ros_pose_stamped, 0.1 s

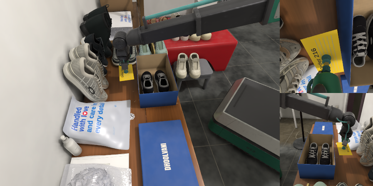R 742 510 532, 0 1 -100, -69 -73 0, 0. Camera 239 917 1101, 46 -46 -76, -75 -66 -6
pose: {position: {x: 0.7419, y: 0.5101, z: 0.5323}, orientation: {x: -0.929, y: 0.369, z: 0.001, w: 0.002}}
gripper: {position: 0.0000}

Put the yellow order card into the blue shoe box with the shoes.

pose: {position: {x: 0.7181, y: 0.4993, z: 0.5652}, orientation: {x: -0.926, y: 0.378, z: 0.002, w: 0.001}}
